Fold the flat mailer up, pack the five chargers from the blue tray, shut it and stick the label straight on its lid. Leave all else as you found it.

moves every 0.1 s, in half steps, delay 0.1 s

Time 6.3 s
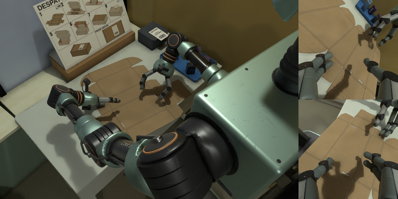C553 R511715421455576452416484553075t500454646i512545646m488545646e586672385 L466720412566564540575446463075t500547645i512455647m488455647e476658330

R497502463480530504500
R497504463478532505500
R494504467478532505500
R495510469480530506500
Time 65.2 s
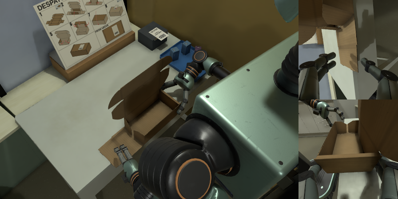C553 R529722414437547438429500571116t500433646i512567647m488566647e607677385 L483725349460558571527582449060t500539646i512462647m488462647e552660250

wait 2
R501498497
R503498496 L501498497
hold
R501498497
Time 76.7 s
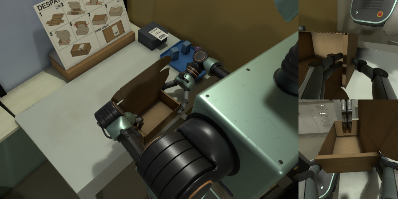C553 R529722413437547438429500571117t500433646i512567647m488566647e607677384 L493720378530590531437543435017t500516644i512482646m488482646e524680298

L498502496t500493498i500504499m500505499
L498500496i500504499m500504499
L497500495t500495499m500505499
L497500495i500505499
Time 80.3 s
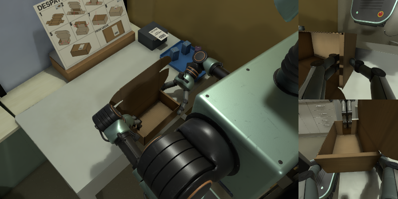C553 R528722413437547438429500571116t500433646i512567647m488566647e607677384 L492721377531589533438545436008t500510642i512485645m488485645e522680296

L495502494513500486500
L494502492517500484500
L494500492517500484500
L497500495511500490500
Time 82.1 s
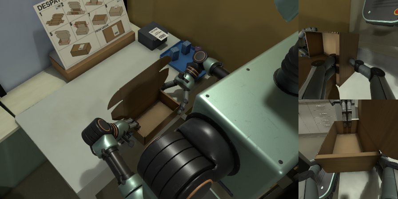C553 R528722413437547438429500571117t500433646i512567647m488566647e607677384 L491721376546575547448566446007t500509642i512485646m488485646e511681284

hold
L499498498i500508497
hold
Lt500498500
L501502497497500504500t500492496i500513494m500514494
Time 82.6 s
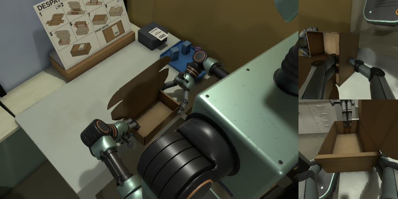C553 R528722413437547438429500571117t500433646i512567647m488566647e607677384 L491721376546575547448566446008t500510643i512485646m488485646e511681284

L501504497493500508500t500486494i500518492m500518492
L502508499488500511500m500519492
L502512499487500514500i500519492m500520492
L502518499485500515500m500520491
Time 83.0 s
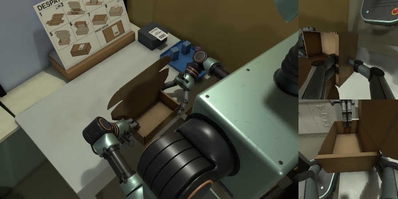C553 R529722413437547438429500571117t500433646i512567647m488566647e607677384 L491722376541581543444559442005t500507642i512485646m488485646e514681288

L502524499484500513500
L502524499487500509500t500491497i500520491m500521491
L501522497t500489494i500517493m500518493
hold
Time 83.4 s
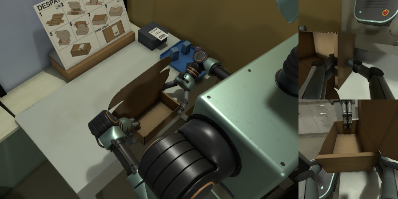C553 R529722413437547438429500571116t500433647i512567647m488566647e607677384 L491723376535587536440550438002t500504640i512485646m488485646e518681292

hold
R499496503 L502514499
R493494513 L499498503t500495500i500515495m500515495
R488490524 L497484508t500498501i500512496m500512496
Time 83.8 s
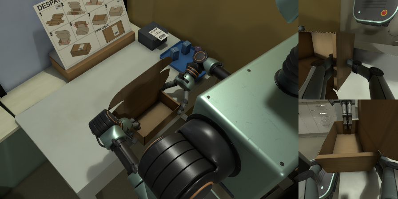C553 R529722413437547438429500571116t500433647i512567647m488566647e607677384 L491723376535587536439550438001t500502638i512484646m488484646e518681292

R484490533 L489480522498502501500t500500502i500510497m500510497
R483494536 L481484533t500500501i500509497m500508497
R480496535 L477492537t500500501i500508497m500507497
R480498535 L478496539t500501501m500506497
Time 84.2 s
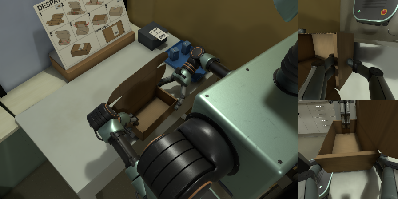C553 R525721420438547437429500571116t500433647i512566647m488566647e601673392 L488721382534587534439549438003t500505640i512484647m488484647e515680299

R482498534 L476496540i500507497m500505498
R481498533500502500500 L477498542t500501501i500506497
R482504530 L478504539t500501501
R486508525 L481508533t500501501i500505498m500504498
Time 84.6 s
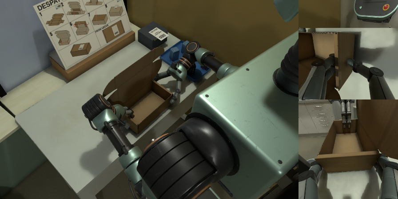C553 R521721428437546438430500571116t500434647i512567647m488566647e595669399 L483721390535587534439549438004t500506641i512484647m488484647e509679307

R491506514 L488504520
R499500503502500499500 L497500506503502501500
R503498496
Lt500499500i500504499m500503499
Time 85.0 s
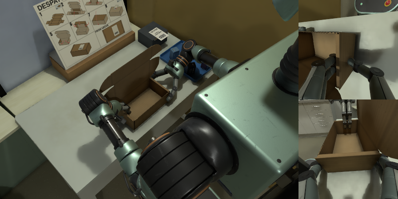C553 R519722431436547439431500572116t500434647i512567647m488566647e594667401 L481722394535587535438549439005t500507641i512484647m488485647e507678309

Rt500504501i500496501m500495501 Li500503499m500502499
Rt500501500i500499500m500498500 Lt500499500i500501500m500501500
Rt500499500i500501500m500501500 Lt500501500i500499500m500499500
Rt500498500i500502500m500502500 Lt500503500i500498500m500498500
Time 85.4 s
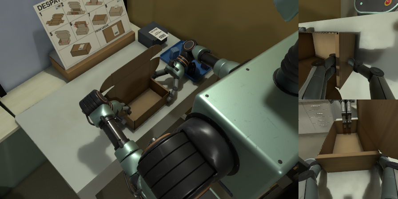C553 R519722431436547439431500572117t500433647i512568647m488567646e593667401 L481722394535587535438549439006t500507641i512483647m488484647e507678309

Rt500497500i500503500m500503500 Li500498499m500498499
Rt500496501i500503501m500504501
Rt500494499i500503500m500505500
Ri500502500
Lt500506501i500496500m500496500
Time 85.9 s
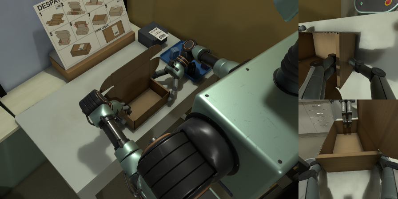C553 R519722431437547439430500572126t500427647i512573647m488573647e593667402 L481722394535587535438549439010t500509641i512482646m488482646e507678309

Lt500510502i500495500m500495500
Rt500499500 Lt500511503
Lt500509503
R505498502 L499492498t500509502i500496500m500496500
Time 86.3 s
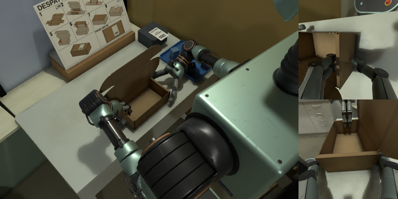C553 R519722431437547438430500572126t500425646i512573647m488574647e593667402 L481722394535587535438549439022t500518643i512478646m488478646e507678309

R528496528500498500500 L497458495t500509501i500495500m500495500
R553492553t500504500i500496500m500496500 L497422490
R549490537504504498500t500512500i500488500m500488500 L492422481
R534490500506510495500i500488500m500488500 L487440471
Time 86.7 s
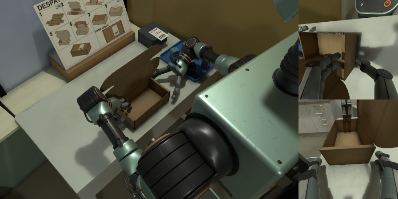C553 R526721438437547438430500571126t500427646i512571647m488571647e596663407 L480712393534587535438549439038t500528645i512473646m488473646e506678309

R523488474507514492500t500510499i500489499m500489499 L485450463
R523480470507520492500t500507499i500489499m500489499 L488462468
R524474469506524490500t500506500i500489500m500488500 L494482485
R526464468503528489500t500506500i500488500m500487500 L498496496
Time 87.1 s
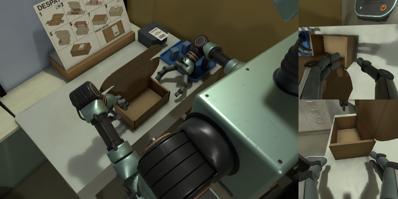C553 R531719434433554449439500579099t500440646i512556646m488556646e610673394 L478703387534587535438549439039t500529645i512472646m488472646e502678306

R519450472499530489500t500506500i500487500m500487500
R517442473496532488500t500508500i500488500m500487500
R514440475497530490500t500508500i500488500m500487500
R512454480496524493500t500509500i500488500m500488500
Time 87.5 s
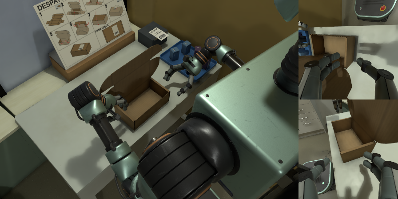C553 R535710430429560462455504589079t500447646i512543646m488543646e621675386 L478703387535587535438549439040t500529645i512472646m488472646e502678306

R505474488t500509500i500488500m500489500
Rt500509500i500495500m500495500
Rt500509500i500495500m500495500
Rt500511500
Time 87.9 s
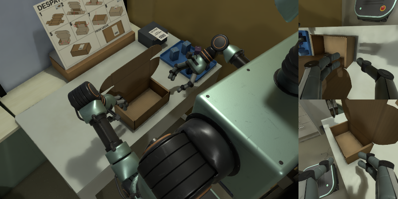C553 R536705427428561469465507594055t500458646i512531647m488530646e627676383 L478703387535587535438549439040t500529645i512472646m488472646e502678306

Rt500508500i500499500m500500501
Rt500507499i500494499m500494499
Rt500516496i500486497m500487497
R502496499t500501500i500499500m500499500 L501496497
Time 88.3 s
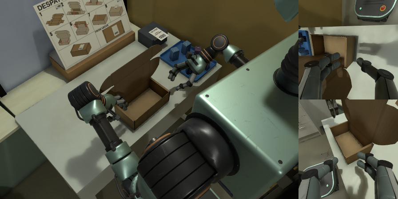C553 R536705427428561468465507593042t500468645i512527646m488527646e627675383 L478703387535587535438549439040t500529645i512472646m488472646e502678306

R502488499t500500501m500504501e498488501 L501486497e499488503
R501472497e497474499 L499472498e499472503
R501458497i500504501e497460499 L500458500e499460503
R501446497e499456503 L501448497e497454504
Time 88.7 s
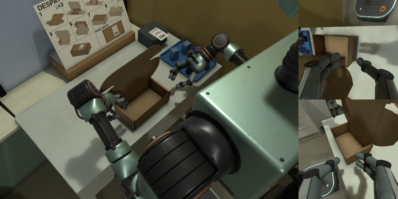C553 R536701427428561468465507593039t500471646i512527646m488527647e627671383 L477699387535587535438549439040t500529645i512472646m488472646e502673306

R502444499e499454503 L501444497e497454504
R500446500e499454503 L499446498e497454504
R499454498e498456501 L500454500e499454503
R501456497e497458499 L502456499e499456503
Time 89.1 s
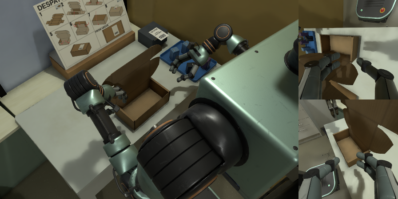C553 R536690427428561468465507593040t500470646i512528647m488528647e627661383 L477688387534587535438549439040t500529645i512472646m488472646e501664306

R501458497e499458498 L501458497e501456502
R502456499e498458501 L501456497e498458501
R501456497e497458499 L501456497e498456501
R501460497e497458499 L501458497e500456500
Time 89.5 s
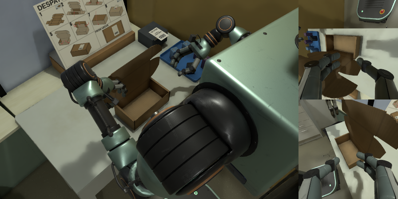C553 R536681427428561468465507593040t500470646i512528647m488528647e627652383 L478679387535587535438549439040t500529645i512472646m488472646e501655306

R501470497e495458496 L501468497e502458499
R500482500e496474497 Le502472499
hold
L501498497
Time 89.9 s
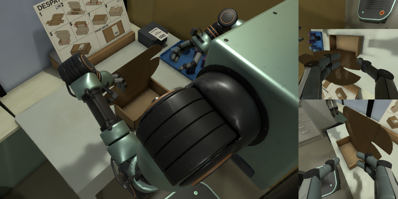C553 R536676427428561468465507593040t500470646i512528647m488528647e627647383 L478675387535587535438549439040t500529645i512472646m488472646e502649306

R501496497
R501496497
hold
B499500505
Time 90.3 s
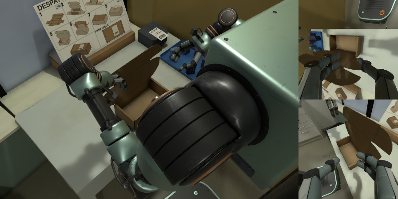C553 R536676427428561468465507593040t500470646i512528647m488528647e627647383 L478674387535587535438549439040t500529645i512472646m488472646e502649306

B497500516
B493500531
B490499544
B488499556
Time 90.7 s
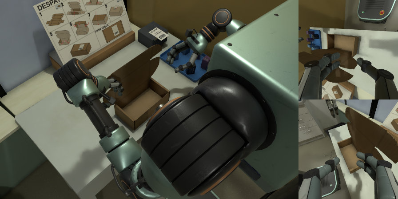C553 R530676424430561464459507591040t500470646i512528647m488528647e624647384 L474675380532587537442549435040t500529645i512472646m488472646e503649301

B486498566
B485498572
B484498577
B484498575
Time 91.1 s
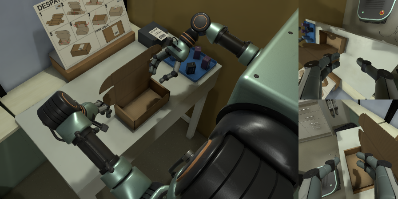C553 R511676406439561449440507580040t500470646i512528647m488528647e610647389 L466674351523587543458549424040t500529645i512472646m488472646e512649280

B485498572
B485499568
B488499559
B490499546
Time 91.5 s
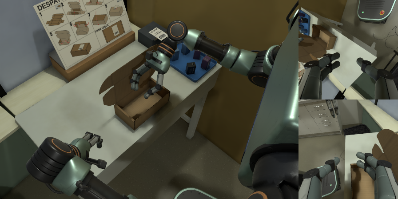C553 R497676388450561439426507567040t500470646i512528647m488528647e598647391 L464674325515587547473549417040t500529645i512472646m488472646e523649264

B493499533
B496500519
hold
hold
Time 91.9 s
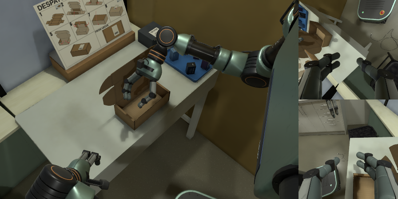C553 R494676382454561435422507562040t500470646i512528647m488528647e594647391 L465674317512587548479549416040t500529645i512472646m488472646e527649260

hold
L502498499
hold
hold
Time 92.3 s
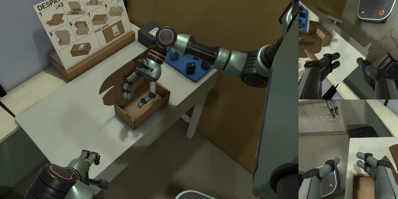C553 R494676382454561435422507562040t500470646i512528647m488528647e594647391 L465674317512587548479549416040t500529645i512472646m488472646e527649260

hold
hold
R532508531510500493500t500497500i500504500m500504500
R562516562518500486500
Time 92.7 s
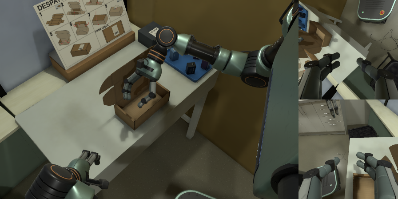C553 R496677384455564437422507562041t500470646i512528647m488528647e596646393 L465675317512587548479549416040t500529645i512472646m488472646e527649260

R578520579521500484500m500503500
R579522581523500483500
R576520580523500483500
R575520578523498483500
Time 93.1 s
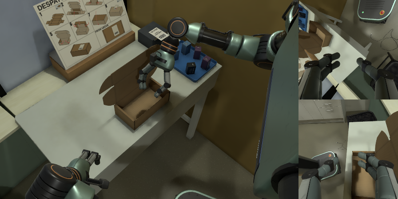C553 R510681399462576447423506563047t500468646i512531647m488531647e605640403 L465674317512587548479549416040t500529645i512472646m488472646e527649260

R575522578523498483500
R574522576523500483500
R576520575523500483500
R576520575523500483500
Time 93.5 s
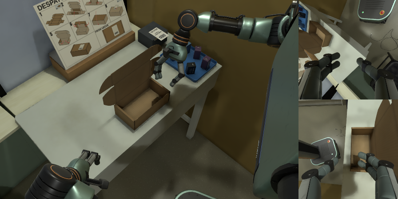C553 R525686416473587460423505564047t500468646i512531647m488531647e616629414 L465674317512587548479549416040t500529645i512472646m488472646e527649260

R575522578523500483500
R574522576523500483500
R574520576523500483500
R574520576523500483500
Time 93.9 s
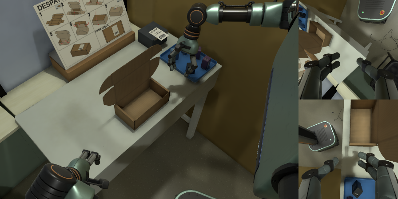C553 R543692435485596477424504564047t500468646i512531647m488531647e624614423 L465674317512587548479549416040t500529645i512472646m488472646e527649260

R576522575525500482500
R577522577525500482500
R577522577523500483500
R577522577523498483500
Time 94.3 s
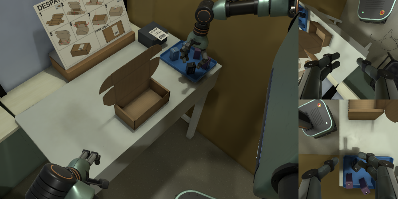C553 R559697452496600493424502565047t500468646i512531647m488531647e627606426 L465674317512587548479549416040t500529645i512472646m488472646e527649260

R576522575525498482500
R570524574523500483500
R564538566521500484500
R553550553519500488500
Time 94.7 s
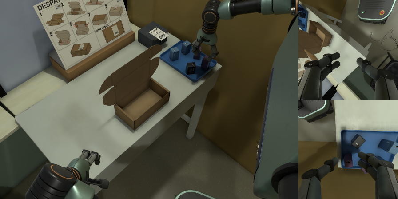C553 R574704469508599508423501564047t500468646i512531647m488531647e627608425 L465674317512587548479549415040t500529645i512472646m488472646e527649260

R531536529
R510512506
R501498497502500499500
hold
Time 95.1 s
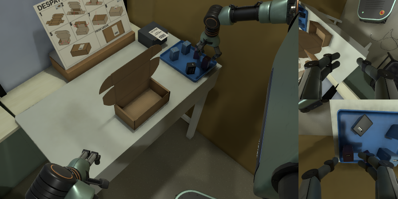C553 R578709473511599513424500564047t500468646i512531647m488531647e626613422 L465674317512587548479549415040t500529645i512472646m488472646e527649260

hold
hold
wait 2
R500498496
hold
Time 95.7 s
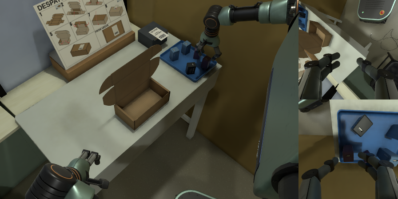C553 R577709473511599513424500565047t500468646i512531647m488531647e626613422 L465674317512587548479549415040t500529645i512472646m488472646e527649260

hold
hold
R507506505500498500500
R512518514500496500500
R510530511
